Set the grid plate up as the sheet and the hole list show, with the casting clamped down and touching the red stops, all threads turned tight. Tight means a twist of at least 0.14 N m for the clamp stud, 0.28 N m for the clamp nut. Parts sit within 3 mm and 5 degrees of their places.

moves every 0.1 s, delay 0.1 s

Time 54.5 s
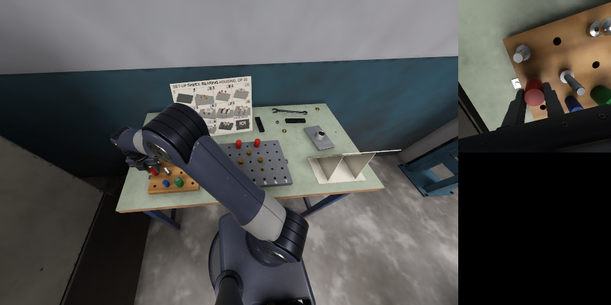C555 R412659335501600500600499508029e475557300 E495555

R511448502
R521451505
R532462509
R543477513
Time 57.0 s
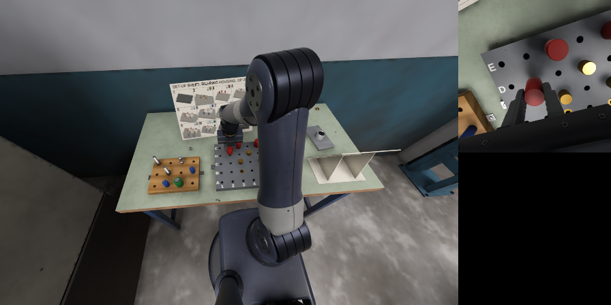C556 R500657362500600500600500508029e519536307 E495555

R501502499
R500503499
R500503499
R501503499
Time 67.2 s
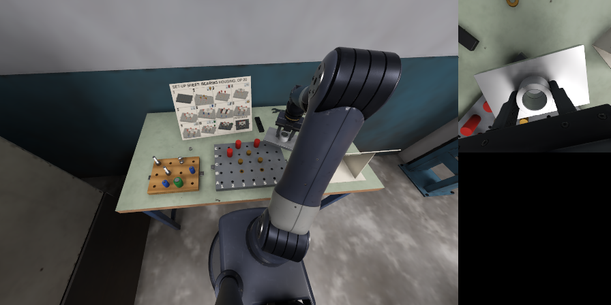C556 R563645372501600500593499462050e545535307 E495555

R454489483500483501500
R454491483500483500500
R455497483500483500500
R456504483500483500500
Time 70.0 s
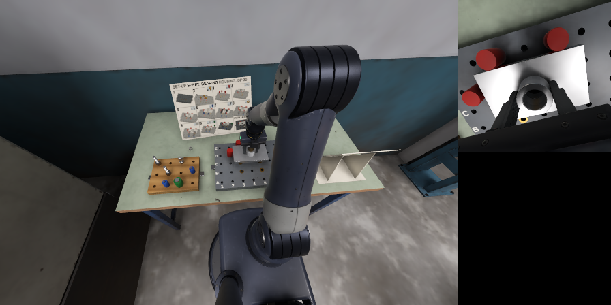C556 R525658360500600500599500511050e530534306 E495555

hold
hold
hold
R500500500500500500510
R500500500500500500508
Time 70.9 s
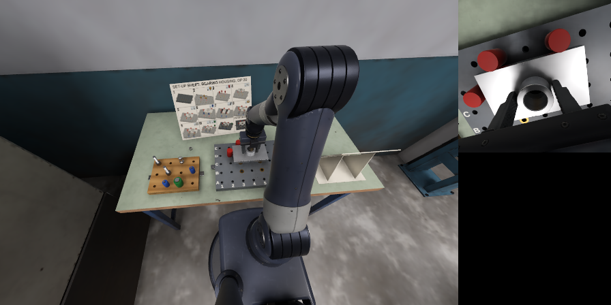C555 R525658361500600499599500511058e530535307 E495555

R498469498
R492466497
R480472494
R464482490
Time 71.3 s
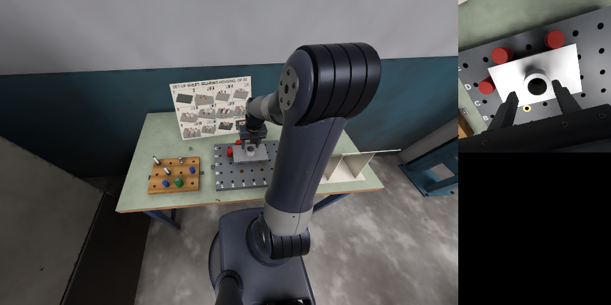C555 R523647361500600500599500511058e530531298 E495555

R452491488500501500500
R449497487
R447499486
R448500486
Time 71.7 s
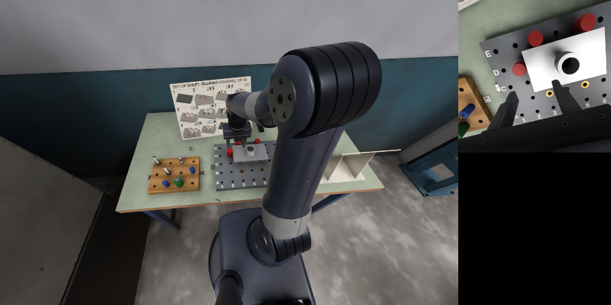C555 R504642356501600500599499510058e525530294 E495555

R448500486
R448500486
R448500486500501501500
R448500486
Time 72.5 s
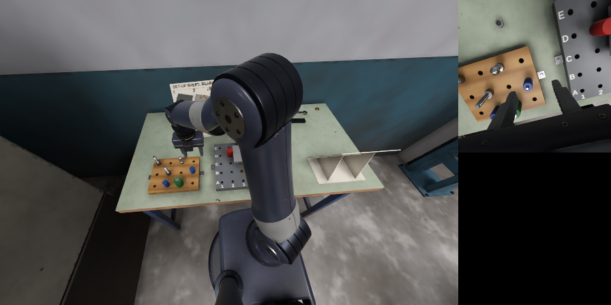C555 R457642344501600500600499509058e506534295 E495555

R448502486500501501500
R450507487
R457517489
R472528493
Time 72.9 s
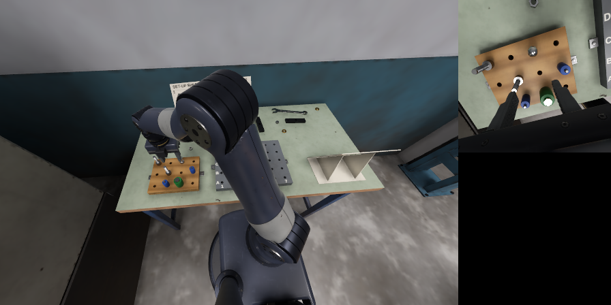C555 R434643338501600500600499508058e493541296 E495555

R486538496
R496544498
R500540500
R501531500
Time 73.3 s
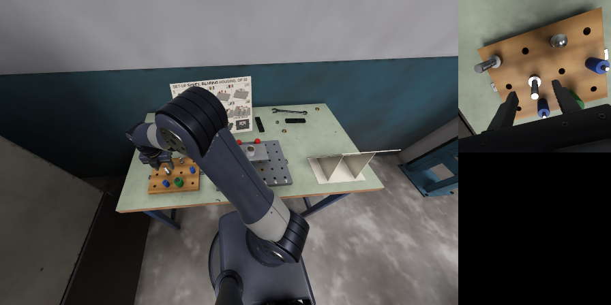C555 R426659336501600500600499508058e483549299 E495555

R501517500
hold
R501500500500500500500
hold
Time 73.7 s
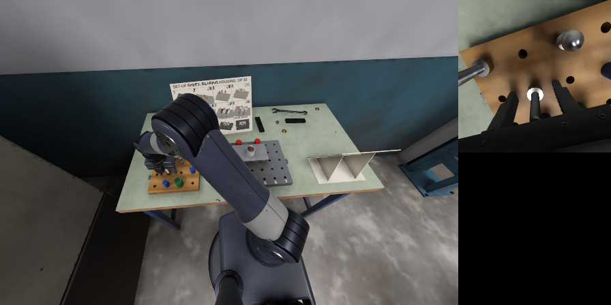C555 R426668336501600500600499508058e479553302 E495555

hold
R501499499500500500460
R501499499500500500460
R501499500500500500460
R501499500500500500460
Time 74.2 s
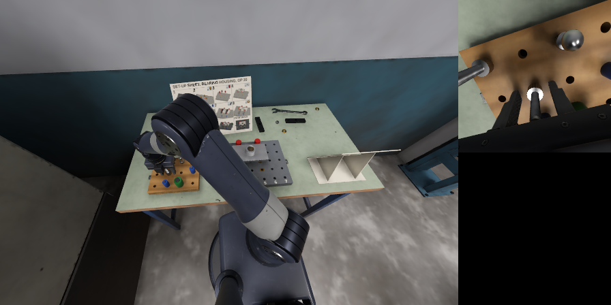C555 R426668336501600500600499508043e479553302 E495555

R501499500500500500466
hold
hold
hold
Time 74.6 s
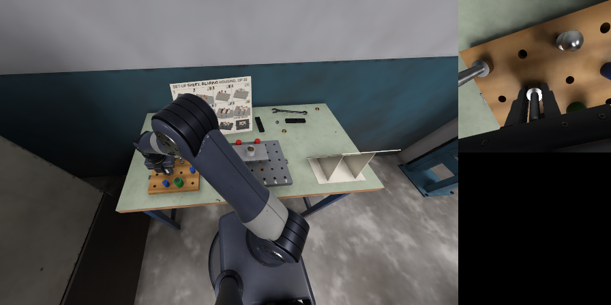C555 R426668336501600500600499508023e479553302 E495555

R501492499
R501478499
R508466500
R520460500
R533464501
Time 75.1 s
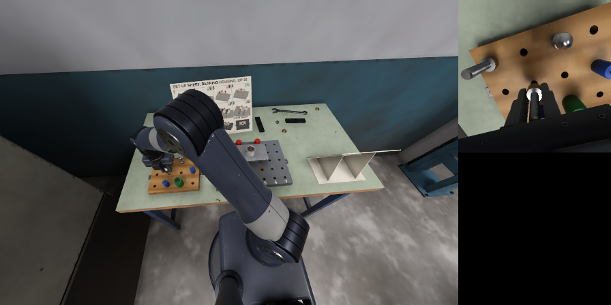C555 R427660336501600500600499508023e483549300 E495555

R544476501
R552489502
R555497502
R555502502
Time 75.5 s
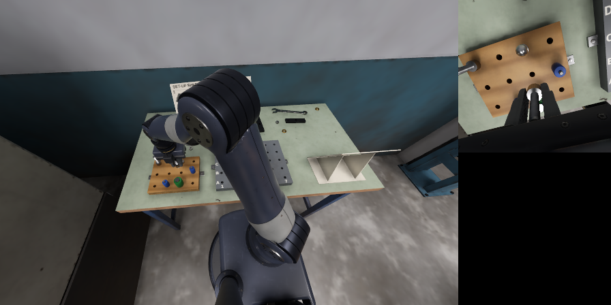C555 R445649337500600500600500508023e497538295 E495555

R554504502
R555504502
R556504502
R554505502
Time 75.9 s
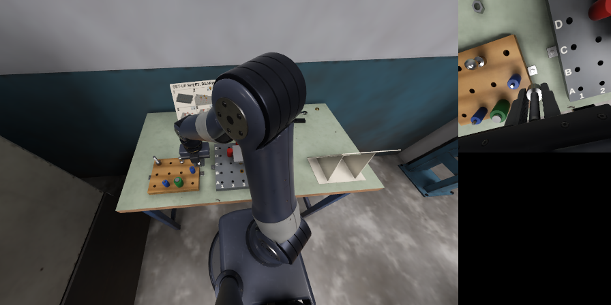C555 R469651338500600500600500508023e510533293 E495555

R555505502
R555505502
R555504502
R555505502
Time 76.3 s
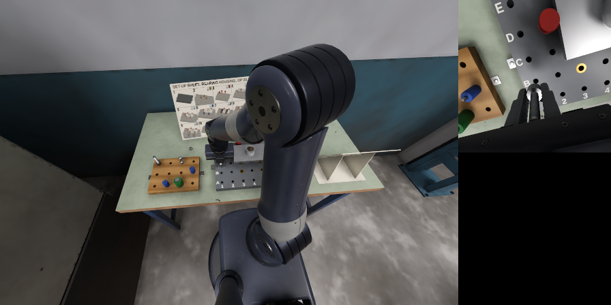C555 R492653339500600500600500508023e520530291 E495555

R556505502
R555505503
R555504503
R553505503
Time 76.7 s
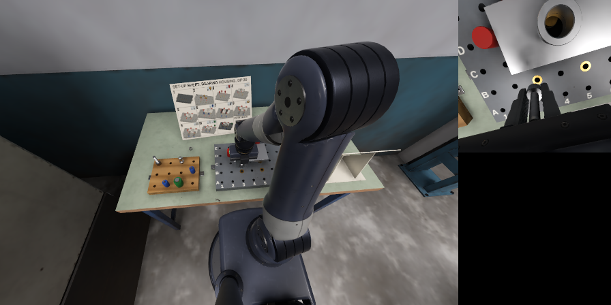C555 R516656339500600499600500508023e528529291 E495555

R549508502
R540511502
R523514501
R510512501
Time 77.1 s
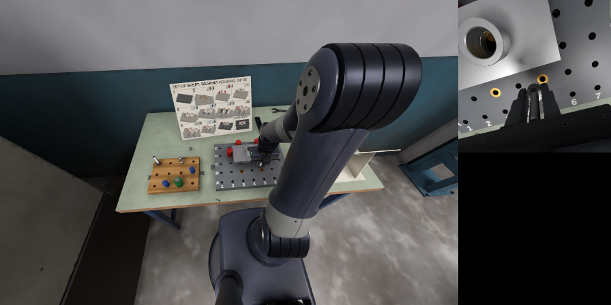C555 R537659340500600500600500508023e535529294 E495555

R503506501
hold
hold
hold
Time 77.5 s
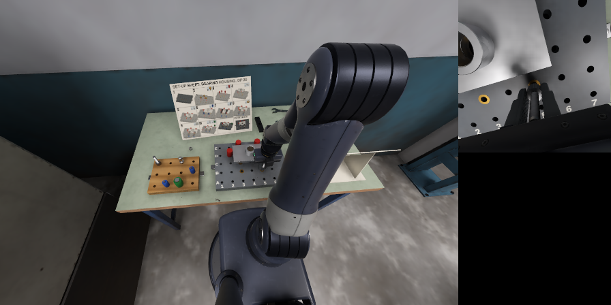C555 R539663341500600500600500508023e536531298 E495555

R500500500
R500501500
R500503500
R501504499
R501504499
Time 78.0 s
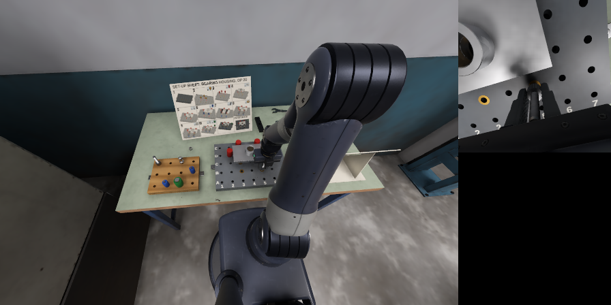C555 R539663341500600500600500508023e536531299 E495555

R500504500
R500504500
R500503499
R500502499
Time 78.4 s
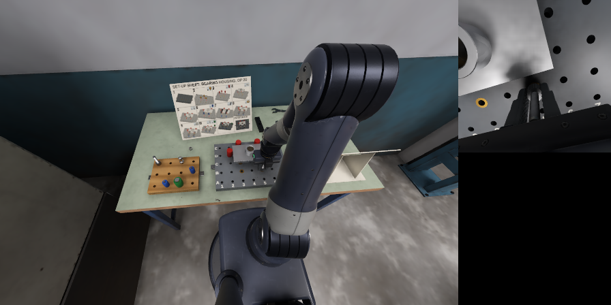C555 R539665341500600500600500508023e536532301 E495555

R500501499
hold
hold
R500501499500524500500
R500501499500548500500
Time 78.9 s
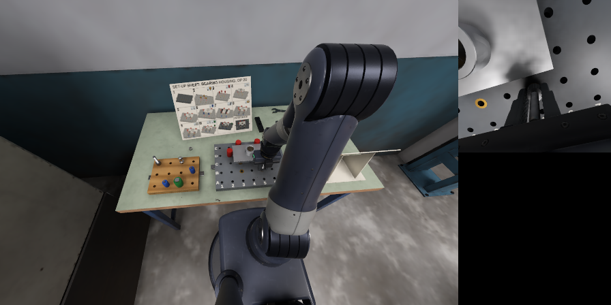C555 R539666341500600500600500504023e536532301 E495555

R500501499500556500500
R500501499500556500500
R500501499500558500500
R500501499500556500500
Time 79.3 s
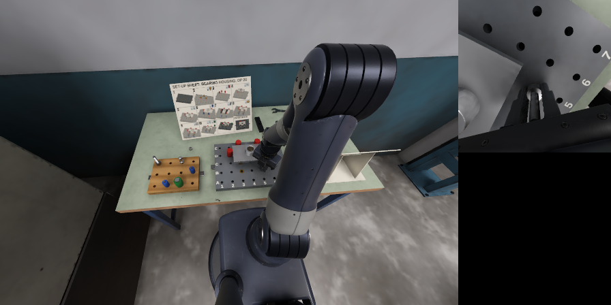C555 R539666341500600499570499429023e536532301 E495555

R500501499500557500500
R500501499500558500500
R500501499501556500500
R500501499501557500500
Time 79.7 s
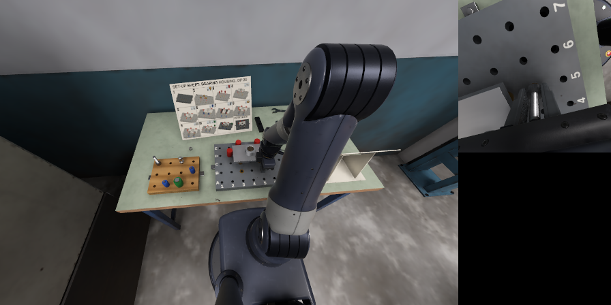C555 R539666341500600499492499400023e537532301 E495555

R500501499500557500500
R500501499500557500500
R500501499500556500500
R500501499500553500500
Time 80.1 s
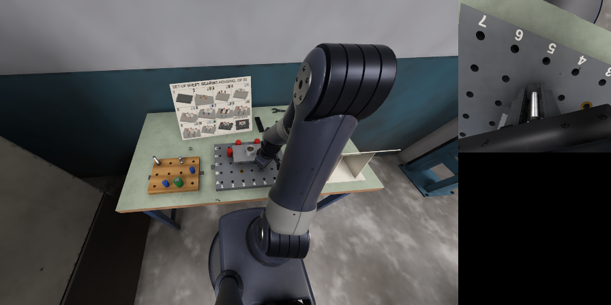C555 R539666341500600499419499441023e537532301 E495555

R500501499500533500500
hold
hold
hold
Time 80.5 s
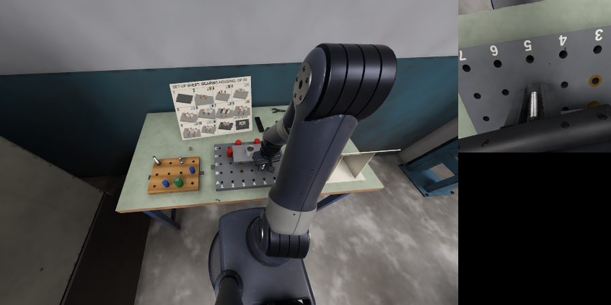C555 R539666341500600499403500476023e537532301 E495555

R500499500
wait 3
R500500500500500500510
R500500500500500500508
hold
hold
R501500499500491500500
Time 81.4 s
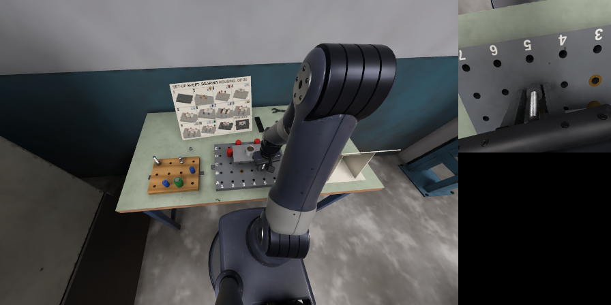C555 R539666341500600499403500476031e537532301 E495555

R501501499500469500500
R500501499500451500500
R500500499500444500500
R500500499500444500500
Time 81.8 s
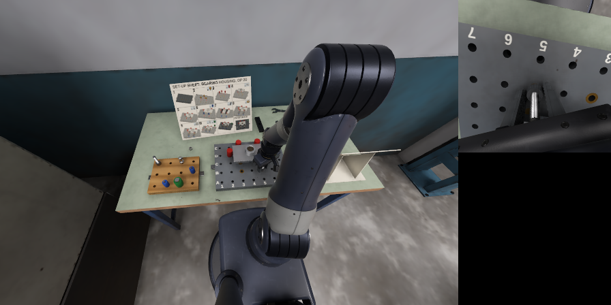C555 R539666341500600499421500438031e537532302 E495555

R500500500500444500500
R500500500500442500500
R501499500500442500500
R501499499500443500500
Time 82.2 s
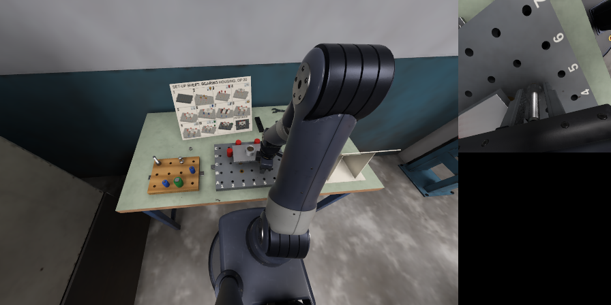C555 R539666341500600499494499400031e536532302 E495555

R500500499500444500500
R500500500500443500500
R500500500499442500500
R501500500499442500500
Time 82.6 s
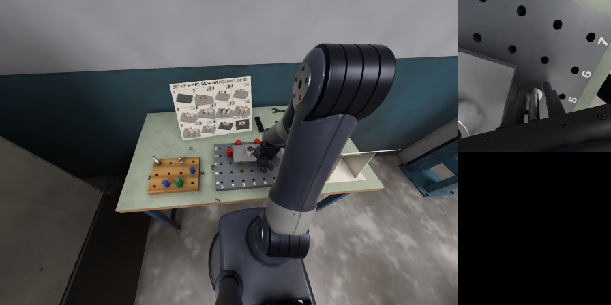C555 R539666341500600500572500431031e536532302 E495555

R501500500500444500500
R500499499500444500500
R500499499500443500500
R500500500500442500500
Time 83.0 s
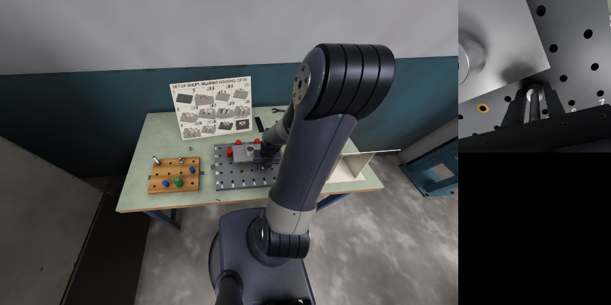C555 R539666341500600499599500510031e536532302 E495555

R501500500500442500500
R501500500500442500500
R500500499500444500500
R500500499500443500500
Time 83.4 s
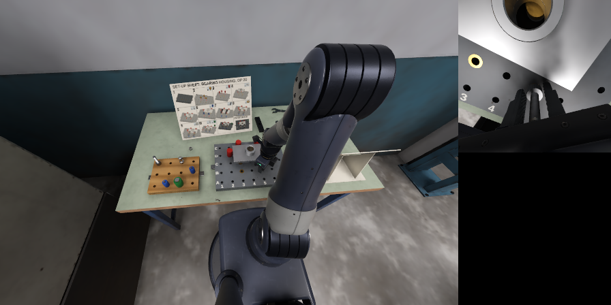C555 R539666341500600500556500583031e537532302 E495555

R500499500500443500500
R500499500500443500500
R500500500500443500500
R501500499500444500500
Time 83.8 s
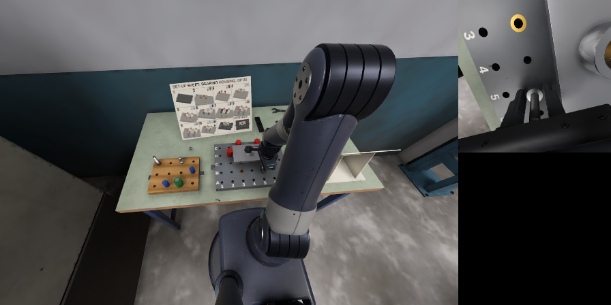C555 R539666341500600500473500596031e537532302 E495555

R501500499500443500500
R500500500500452500500
R500500500500474500500
hold
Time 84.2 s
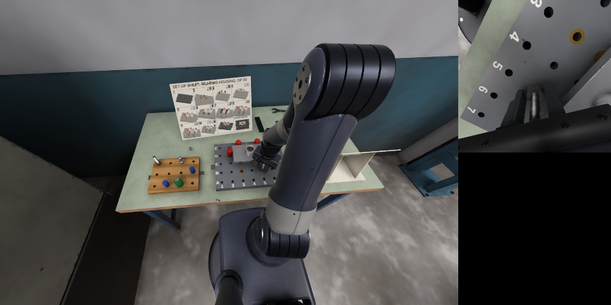C555 R539666341500600499412500547031e537532302 E495555

hold
R500499500500500500469
hold
hold
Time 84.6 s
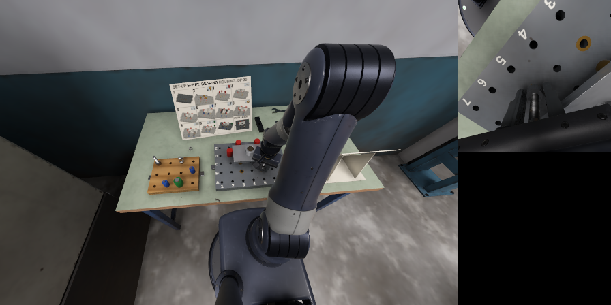C555 R539666341500600499409500541026e537532302 E495555

hold
R500500500501502500500
R500500500501520500500
R500500500500543500500
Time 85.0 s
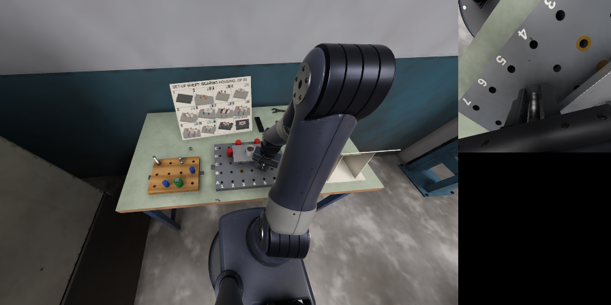C555 R539666341500600500409500542023e537532302 E495555

R500500500500554500500
R500500499500557500500
R500500499500557500500
R500500499500558500500
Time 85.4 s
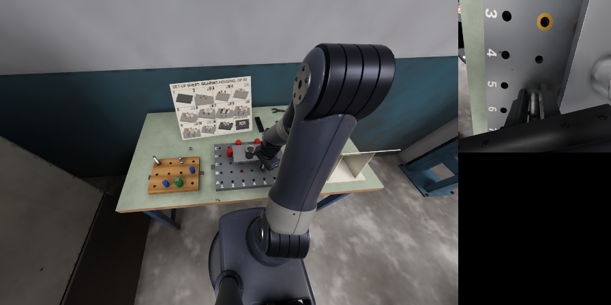C555 R539666341500600500460500592023e537532302 E495555

R500500499500557500500
R500500499500558500500
R500500499500556500500
R500500499500558500500
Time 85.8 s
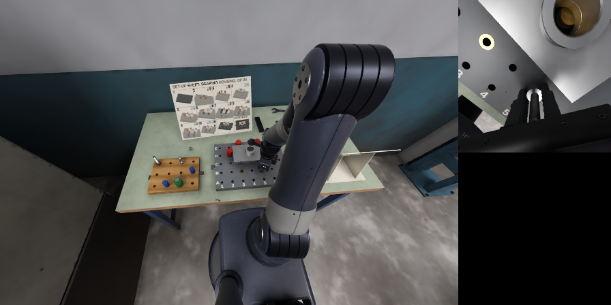C555 R539666341500600499544500590023e536532302 E495555

R500500499500558500500
R500500499500558500500
R500500499500557500500
R500500499500556500500
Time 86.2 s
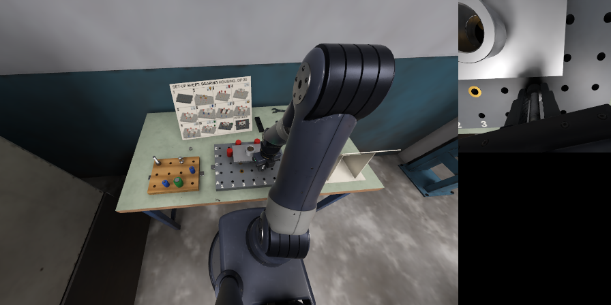C555 R539666341500600499597500523023e536532302 E495555

R500500499500557500500
R500500499500558500500
R500500499500557500500
R500500499500557500500
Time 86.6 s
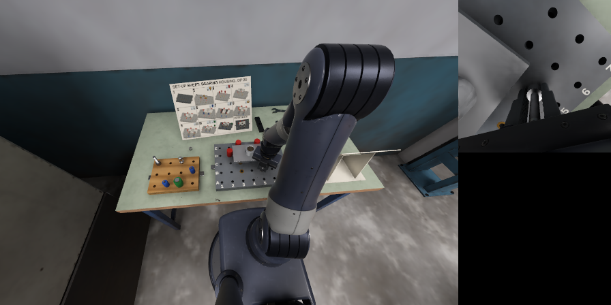C555 R539666341500600499581500441023e537532302 E495555

R500500499500557500500
R500500499500558500500
R500500499500557500500
R500500499500558500500
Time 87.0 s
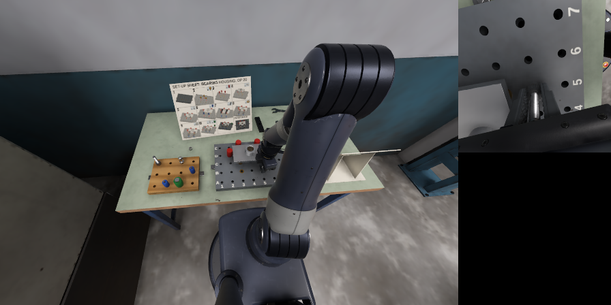C555 R539666341500600499508499400023e537532302 E495555

R500500499500557500500
R500500499500558500500
R500500499500557500500
R500500499500555500500
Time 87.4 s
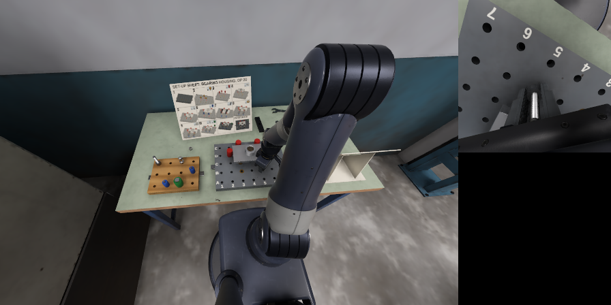C555 R539667341500600500429500430023e537532302 E495555

R500500500500537500500
R500500500500515500500
hold
hold
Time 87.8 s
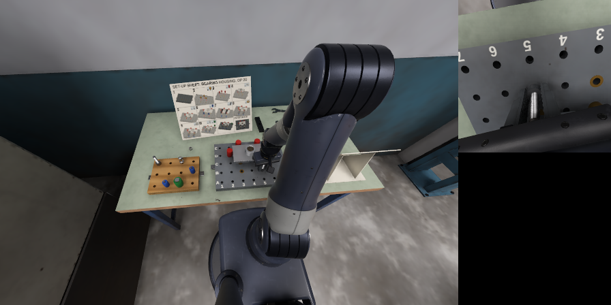C555 R539667341500600500402500478023e537532302 E495555

R500500500500499500510
R500500500500499500508
R500499499500500500500
hold
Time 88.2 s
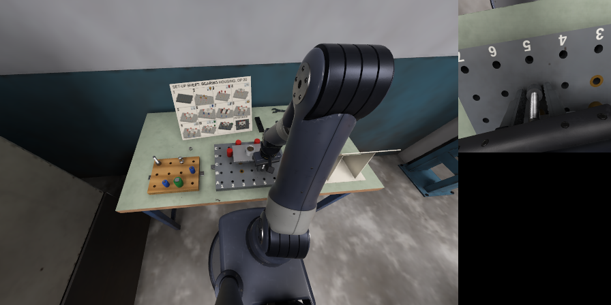C555 R539667341500600500403500477031e537533302 E495555

R500500500500499500500
R500500500500481500500
R501500500500458500500
R501500499500445500500
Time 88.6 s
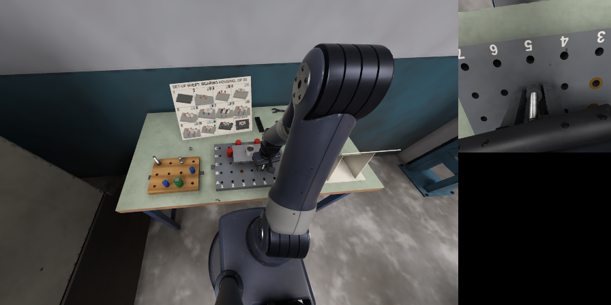C555 R539667341500600499406500467031e537532302 E495555

R500500500500444500500
R500499500500443500500
R500499499500443500500
R501500499500442500500
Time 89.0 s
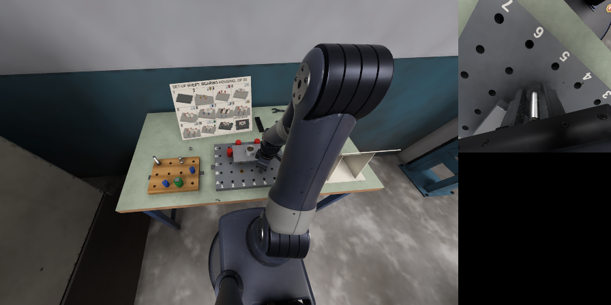C555 R539667341500600499462500408031e537532302 E495555

R501500500500442500500
R500500500500444500500
R500500499500444500500
R500500499499443500500
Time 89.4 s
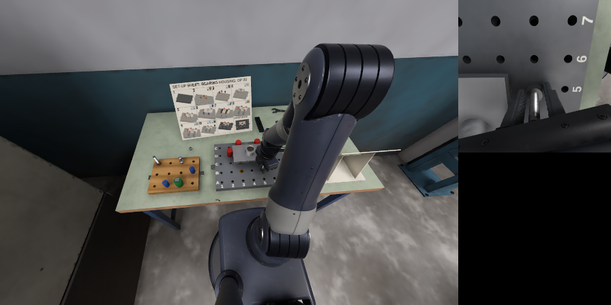C555 R539667341500600500546500411031e537532302 E495555

R501499500499442500500
R501499500500443500500
R500500500500443500500
R500500500500443500500
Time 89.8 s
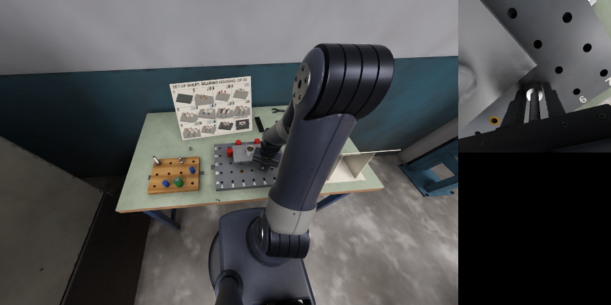C555 R539666341500600499597500477031e537532302 E495555

R500500500500443500500
R501499499500443500500
R501500499500443500500
R500500500500442500500
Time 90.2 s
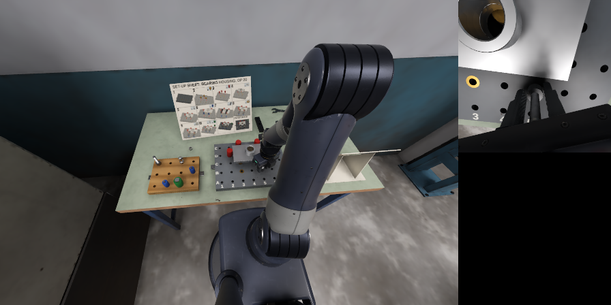C555 R539666341500600499581500559031e537532302 E495555

R500500500500444500500
R500499499500443500500
R501499499500443500500
R500500500500443500500
